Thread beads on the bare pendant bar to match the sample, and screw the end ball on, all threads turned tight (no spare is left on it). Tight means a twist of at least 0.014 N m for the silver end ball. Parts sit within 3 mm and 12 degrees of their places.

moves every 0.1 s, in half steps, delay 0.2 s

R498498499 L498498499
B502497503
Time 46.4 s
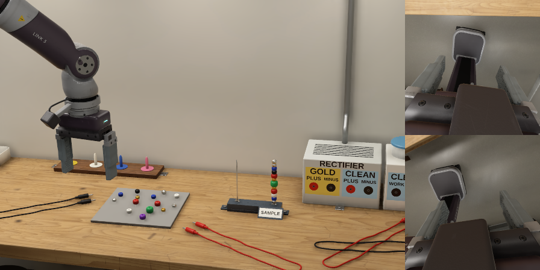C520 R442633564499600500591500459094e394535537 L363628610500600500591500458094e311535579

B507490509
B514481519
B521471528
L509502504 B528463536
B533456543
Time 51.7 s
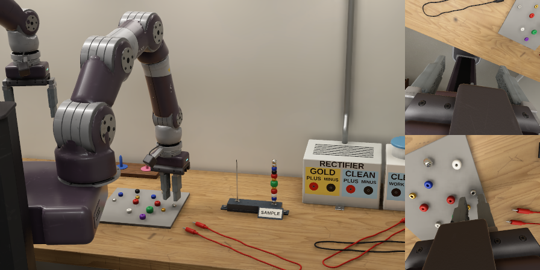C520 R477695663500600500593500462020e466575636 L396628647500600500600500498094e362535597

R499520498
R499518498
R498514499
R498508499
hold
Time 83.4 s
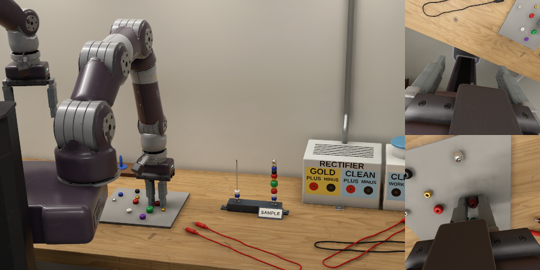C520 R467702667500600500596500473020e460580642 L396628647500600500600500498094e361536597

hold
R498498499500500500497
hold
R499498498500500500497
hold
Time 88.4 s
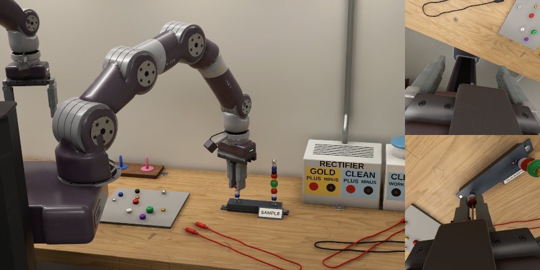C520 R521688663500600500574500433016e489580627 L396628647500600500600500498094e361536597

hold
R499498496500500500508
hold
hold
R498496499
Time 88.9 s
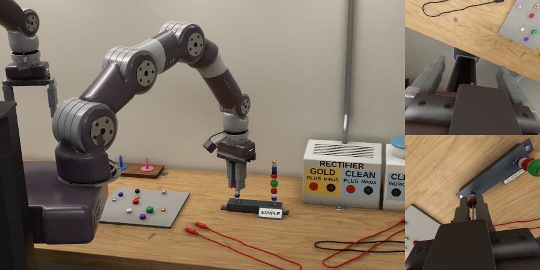C520 R521688663500600500574500433024e489580627 L396628647500600500600500498094e361536597

hold
hold
hold
R498482499
R498464499
R498436499
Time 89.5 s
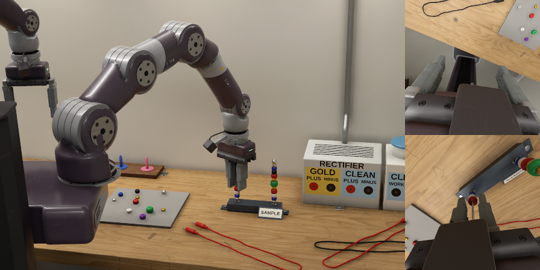C520 R521688663500600500574500433024e489580627 L396628647500600500600500498094e361536597

R498412499
R495398497
R487400497501496502500
R453432496501488502500
R419468493500480500497
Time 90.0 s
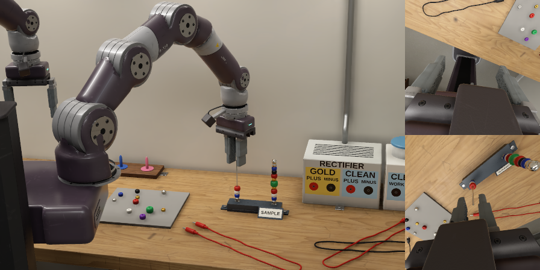C520 R520668663501600500574500433024e485568623 L396628647500600500600500498094e361536597

R407502492498474501500
R411524491498472501500
R417544491499472502500
R421556492501472502500
R421564492501472502500
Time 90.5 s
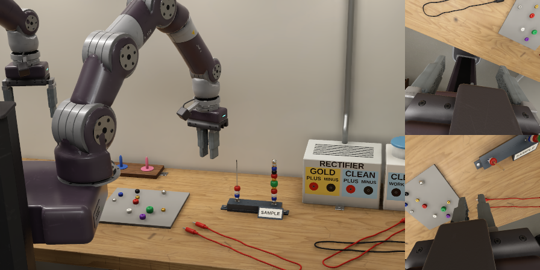C520 R501666661501600500586499449021e475558621 L396628647500600500600500498094e361536597

R419564491500472500500
R417564491500472500500e473524540 Le500502500
R419564493500474500500
R434560493501478502500
R451554494502482501500
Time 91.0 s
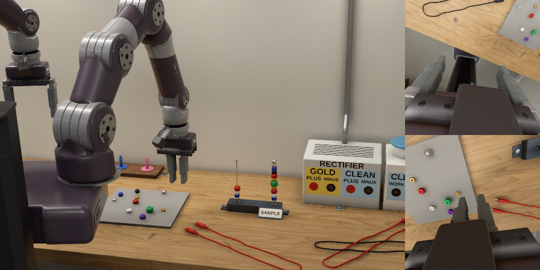C520 R480683659500600500596500473021e467563629 L396628647500600500600500498094e361536597

R472544495
R486536495
R495518497500500500500
R498504499
hold
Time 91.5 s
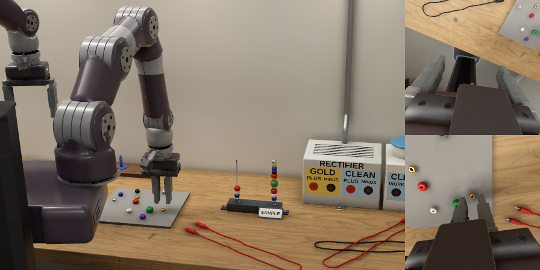C520 R471696658500600500599500483021e464572637 L396628647500600500600500498094e361536597

R498498499
R498500499
R498510499
R498520499
R499526498
R499522498
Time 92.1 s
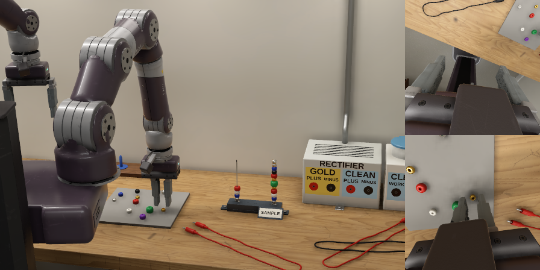C520 R471698659500600500599500483021e464574637 L396628647500600500600500498094e361536597

R499514498
hold
hold
R497496497500500500497
R498498499500500500497
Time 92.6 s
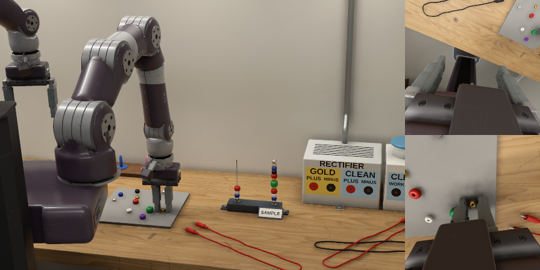C520 R471702659500600500599500483021e464578639 L396628647500600500600500498094e361536597

R498498499502500499497
hold
R499498498500500500497
hold
R498498499500500500497
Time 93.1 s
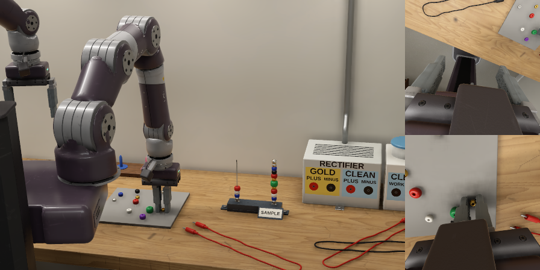C520 R471702659500600500599500483011e464578639 L396628647500600500600500498094e361536597

hold
hold
hold
R499482498
R502462499
R515434500
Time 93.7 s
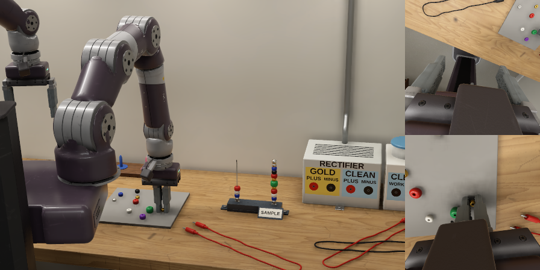C520 R471702659500600500599500483011e464578639 L396628647500600500600500498094e361536597

R527418499500502500500
R540420502500512500500
R551434503500524500500
R565434503500530500500
R574430505498530501500
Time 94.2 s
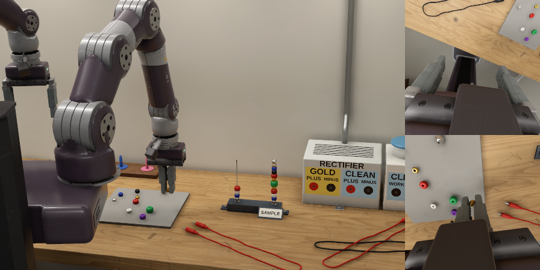C520 R476686659500600501598500480011e465565632 L396628646500600500600500498094e361536597

R573434503498530499500
R571442504499534498500
R578452504500532500500
R586458504500528500500
R594468504499524498500
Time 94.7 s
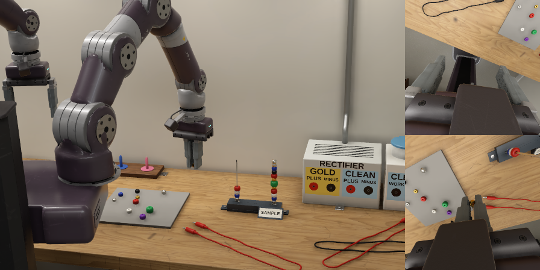C520 R495670661500600500588500453011e472558623 L396628647500600500600500498094e361536597

R592480504499522498500
R574490505499518498500
R546496502499512498500
R521498501
hold
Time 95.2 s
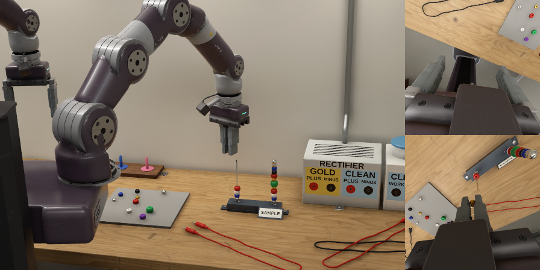C520 R518663662499600500576500435011e483563621 L396628647500600500600500498094e361536597

hold
hold
R498510499
R498520499
R497522497
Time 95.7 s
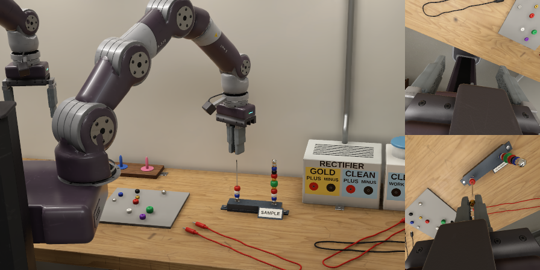C520 R521663663500600500574500433011e484564621 L396628647500600500600500498094e361536597

R498520499502500499500
R497520497
R497524497
R498536499
R499550498
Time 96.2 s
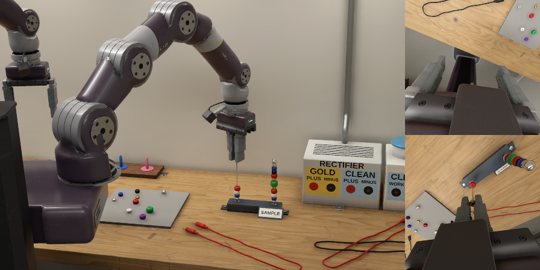C520 R521669663500600500574500433011e485567623 L396628647500600500600500498094e361536597

R499556498
R498556499
R498546499
R498532499
R497514497
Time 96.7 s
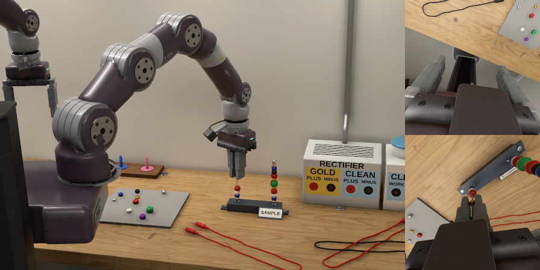C520 R521682663500600500574500433011e488575626 L396628647500600500600500498094e361536597

hold
hold
hold
R498498499500500500517
hold
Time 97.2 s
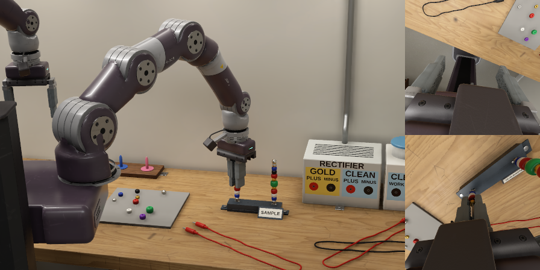C520 R521687663500600500574500433011e489578627 L396628647500600500600500498094e361536597

hold
hold
hold
hold
R499482498
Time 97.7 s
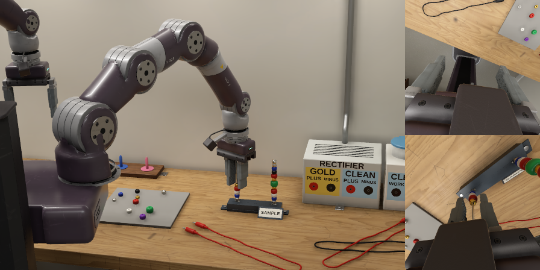C520 R521687663500600500574500433028e489579627 L396628647500600500600500498094e361536597

R499460498
R499430498
R495410497
R487400497500498500500
R470406498500494500500
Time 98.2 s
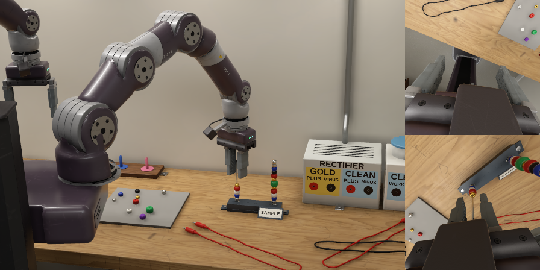C520 R521677663500600501574500433028e488573625 L396628647500600500600500498094e361536597

R438442494498488501500
R409484491498484501500
R400518489499480502500
R406534490501476502500
R409548491500476500500
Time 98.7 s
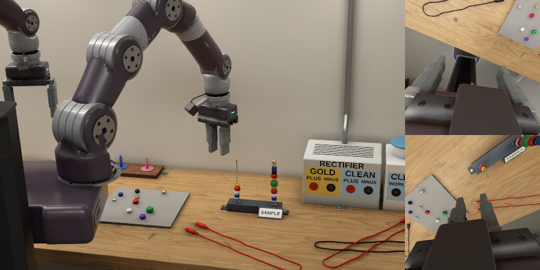C520 R507663662501600500580500440028e477559621 L396628647500600500600500498094e361536597

R409554491500476500500
R408558489501478502500
R406558490501478502500
R406558490500478500500
R410558489500478500500
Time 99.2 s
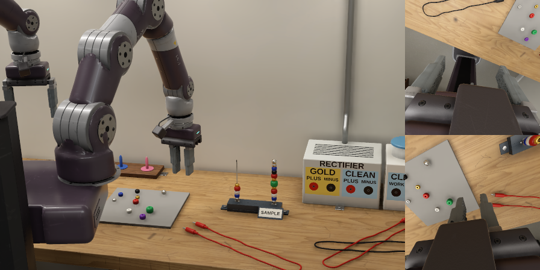C520 R483677659500600500591500459028e468559626 L396628647500600500600500498094e361536597

R421558490501480502500
R436554492501484502500
R459548494
R481538497
R493522498
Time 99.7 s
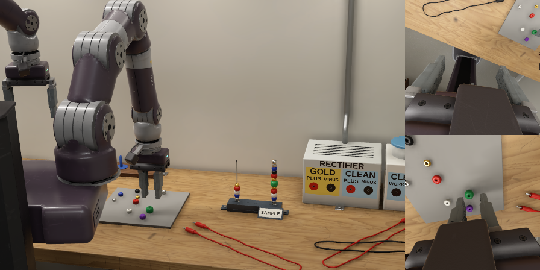C520 R463692657500600500597500475028e458568635 L396628647500600500600500498094e361536597

hold
hold
hold
R499510498
R499522498
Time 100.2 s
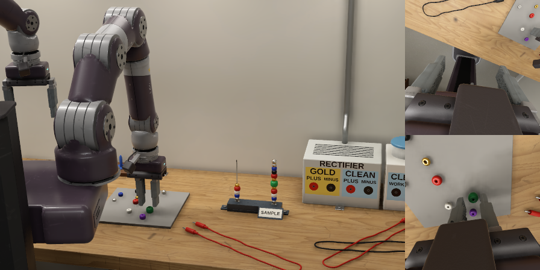C520 R462696657500600500597500475028e457572637 L396628647500600500600500498094e361536597

R499526498
R499522498
R499512496
R499502498
hold
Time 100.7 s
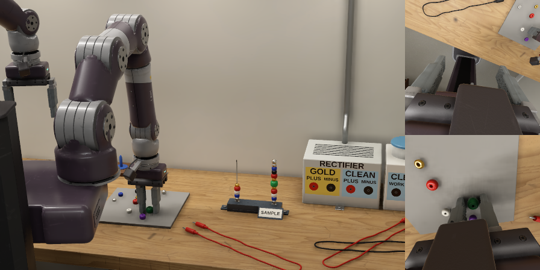C520 R462702657500600500597500475028e458577639 L396628647500600500600500498094e361536597

R499498498502498499497
R498498499502498499497
R498498499500500500500
R499498498500500500497
R499498498500500500500
R499498498500500500497
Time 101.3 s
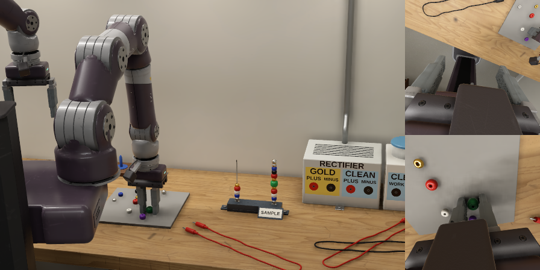C520 R462702657500600500597500476025e458577639 L396628647500600500600500498094e361536597

hold
R498498499500500500497
hold
R498498499500500500497
R499498498500500500497
R499498498500500500497
R499498498500500500497
R499498498500500500497
R499498498500500500497
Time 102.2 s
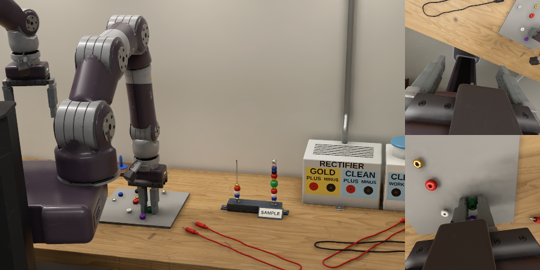C520 R462702657500600500597500476020e458577639 L396628647500600500600500498094e361536597

R498496499502500499497
R498484501502500499497
R502468499500500500497
R512442499500500500497
R527426499500502500497
R544428501500510500497
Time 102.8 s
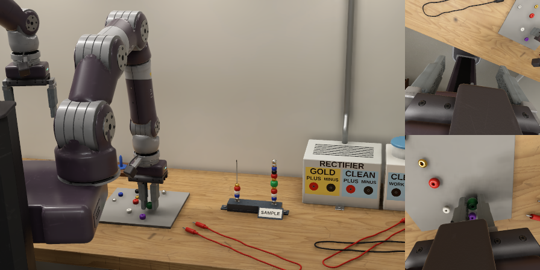C520 R463697657500600500597500476020e458574638 L396628647500600500600500498094e361536597

R559440503498518501497
R572444506498522499497
R581444507499522498497
R585444506499520498497
R582442505500520500497
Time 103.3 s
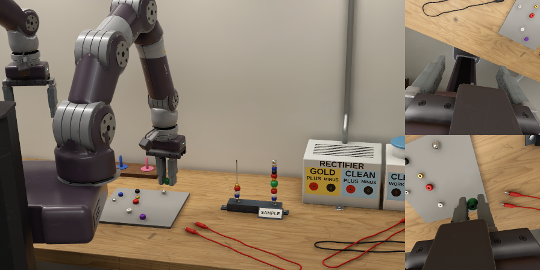C520 R477680659500600501593500463020e464562629 L396628647500600500600500498094e361536597

R578444506500524500497
R576450505499526498497
R580458504499524498497
R585464506499522498497
R588474505499518498500
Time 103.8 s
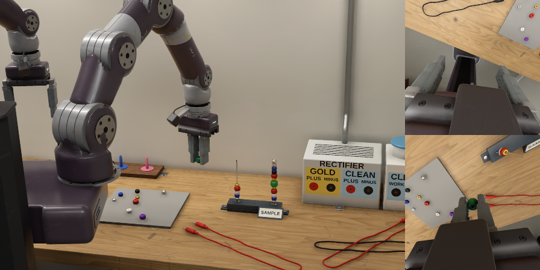C520 R499667661500600501583501445020e472558622 L396628647500600500600500498094e361536597

R586482506499514498500
R565490503500510500500
R542496501500508500500
R518498499501504498500
hold
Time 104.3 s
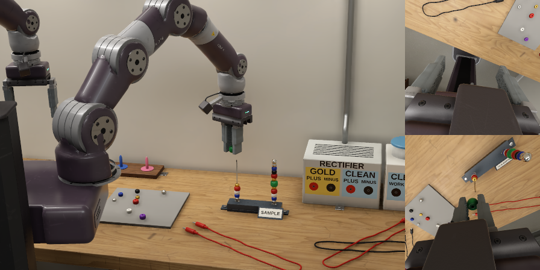C520 R520662662499600500575501434020e482563621 L396628647500600500600500498094e361536597

hold
hold
R498510501
R498520499
R498524499
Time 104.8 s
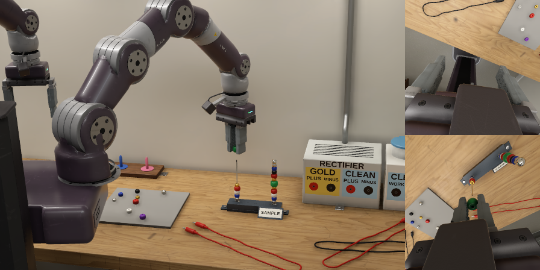C520 R521662662500600501574500433020e484564621 L396628647500600500600500498094e361536597

R498520499500500500500
R498518499
R497520497
R497532497
R498544499
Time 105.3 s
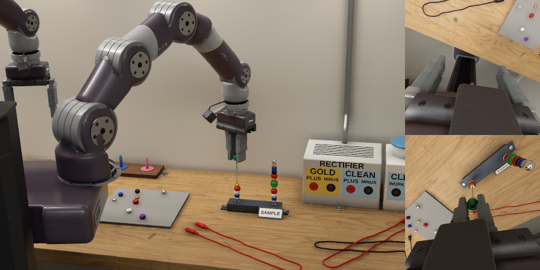C520 R521669663500600500574500433020e485567622 L396628647500600500600500498094e361536597

R498552499
R498552499
R497544497
R498532499
R499514498
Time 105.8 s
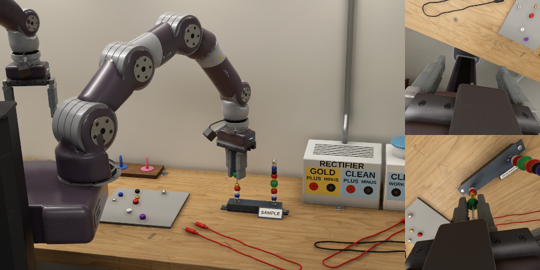C520 R521682663500600500574500433020e488575625 L396628647500600500600500498094e361536597

hold
hold
R498498499
R498498499500500500510
R498498499500500500507
hold
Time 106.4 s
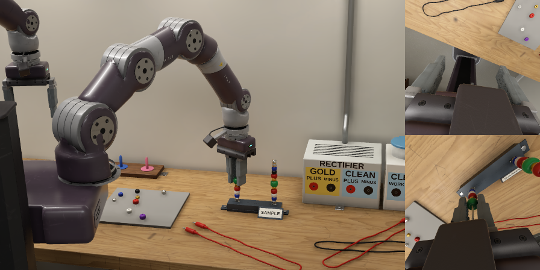C520 R521685663500600500574500433020e489578626 L396628647500600500600500498094e361536597

hold
hold
hold
R498480499
R498462499
R498434499
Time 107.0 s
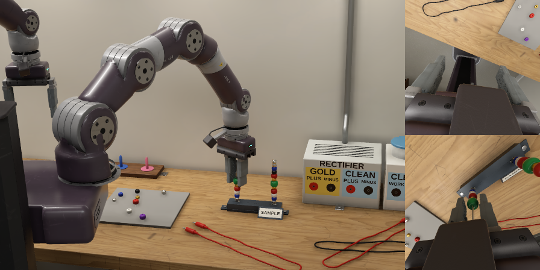C520 R521685663500600500574500433027e489578626 L396628647500600500600500498094e361536597

R496410499
R482406501500496500500
R462418506500490500500
R433452514498486501500
R411488522498482501497
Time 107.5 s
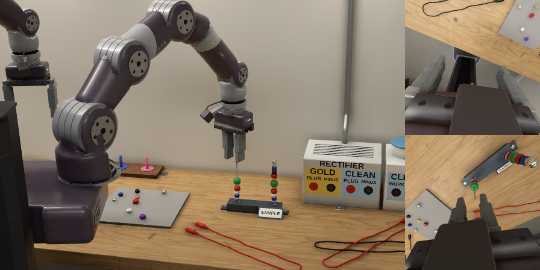C520 R519666663500600501575500434027e484566622 L396628646500600500600500498094e361536597

R407514523501478502500
R412528519501474502497
R411538517501474502500
R408544520500474500500
R406546521500476500500
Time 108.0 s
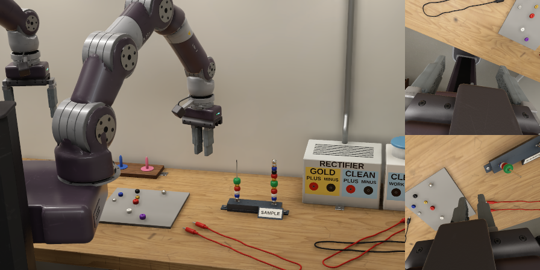C520 R497666669500600500587500450020e473560625 L396628647500600500600500498094e361536597

R404548521501476502500e459518540 Le500502500
R404548521502476501500
R406550521502476501500
R406550519500476500500
R408548520500476500500
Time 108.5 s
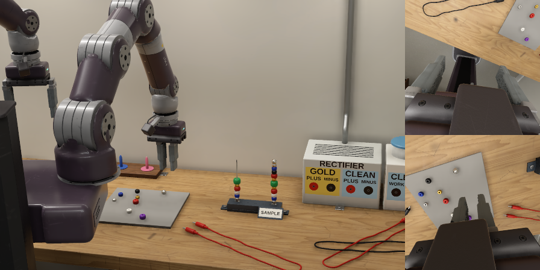C520 R473679675500600500596500471020e462565634 L396628647500600500600500498094e361536597

R420546519502478501500
R439544512502482501500
R462542506
R484536502
R494520500
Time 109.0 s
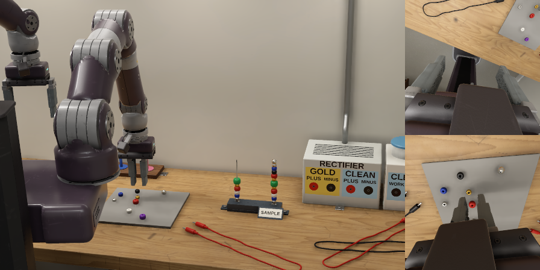C520 R453692679501600500599499489020e449574642 L396628647500600500600500498094e361536597

R498506499
hold
hold
R499510498
R502522499
R501526498
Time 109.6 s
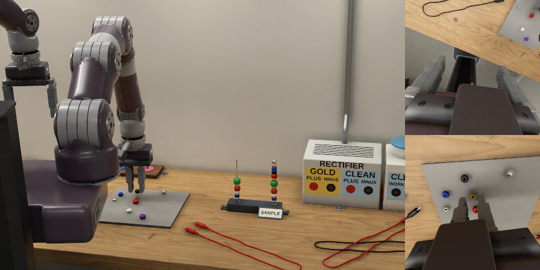C520 R452696679500600500599500489020e448579644 L396628647500600500600500498094e361536597

R499522498
R498514499
hold
hold
R499498496500500500497
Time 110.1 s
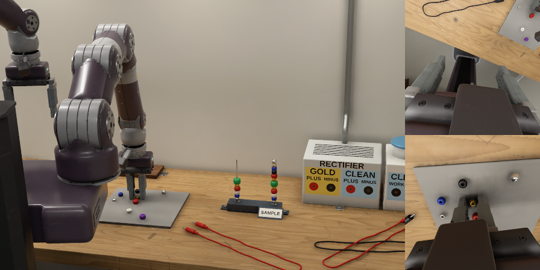C520 R452702680500600500599500489020e449583646 L396628647500600500600500498094e361536597

R499498498500500500497
R499498498500500500497
hold
R499498498500500500497
hold
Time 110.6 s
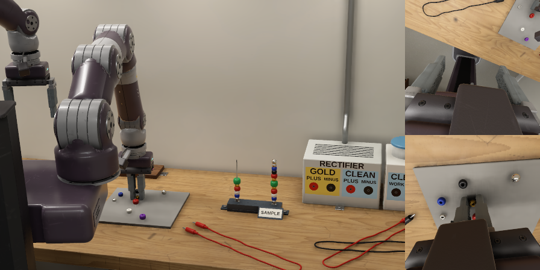C520 R452702680500600500599500489014e449584646 L396628647500600500600500498094e361536597

R499498498500500500497
hold
hold
hold
R498482499
R501464498
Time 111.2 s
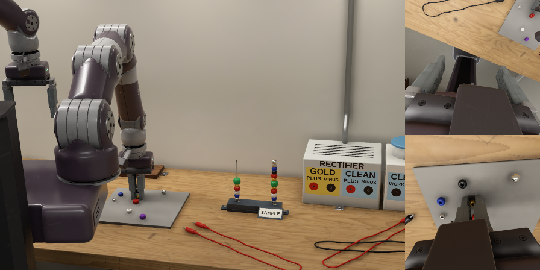C520 R452702679500600500599500489011e449584646 L396628647500600500600500498094e361536597

R515440496
R530428490
R546434486500510500500
R558450485500520500500
R573454480498526501500
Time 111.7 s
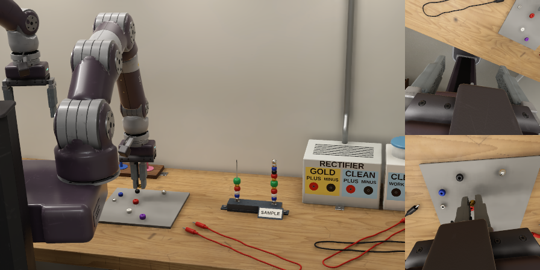C520 R455691679500600500599500489011e451575642 L396628647500600500600500498094e361536597

R586452479498524501500
R589452476499524498500
R588452474499524498500
R589450476499524498500
R587452477499524498500
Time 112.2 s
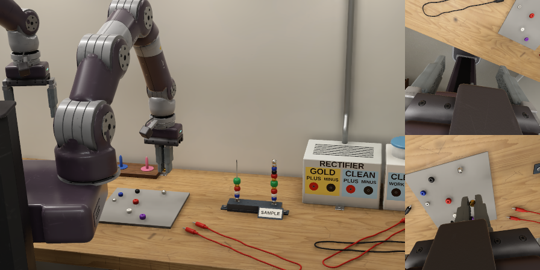C520 R475679674499600500595501469011e462566634 L396628647500600500600500498094e361536597

R579458479499526498500
R571464481500528500500
R575468480500526500500
R583470476498522499500
R588476474499518498500
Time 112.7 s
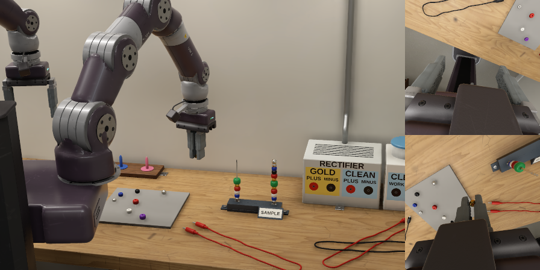C520 R497667669499600501585501448011e472561626 L396628647500600500600500498094e361536597

R586486475499516498500
R568494482499512498500
R543498489499508498500
R519498493
hold
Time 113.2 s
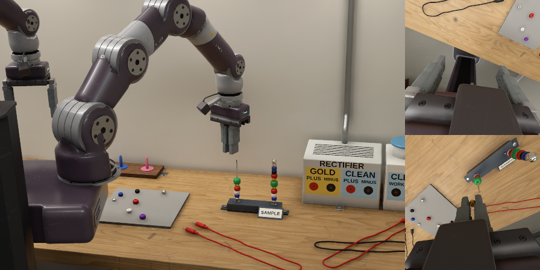C520 R519663663499600500575501434011e483563622 L396628646500600500600500498094e361536597

hold
hold
R498510499
R498520499
R498524499
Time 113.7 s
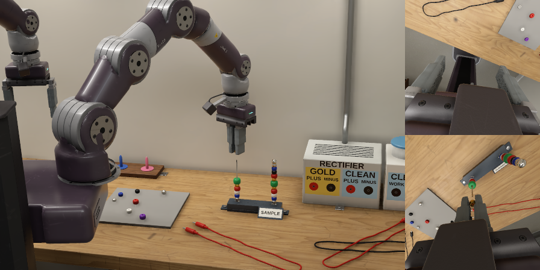C520 R521663663500600500574500433011e484564621 L396628647500600500600500498094e361536597

R498520499
R498520499
R498524499
R498538499
R498550499500502500500
